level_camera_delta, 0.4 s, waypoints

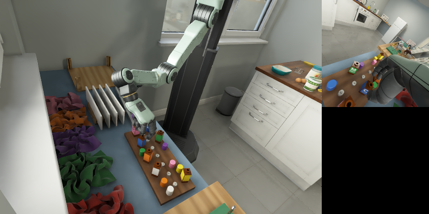R 18 589 603, 2 100 -1, 79 -3 -61, 47, tips 20 23 149, 31 89 150, 8 89 150, -13 48 80. Base. Camera 709, 10 58 81, 99 -17 0

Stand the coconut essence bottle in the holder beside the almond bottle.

R500504498500498500500t500501500i500500500m500500500r500500500
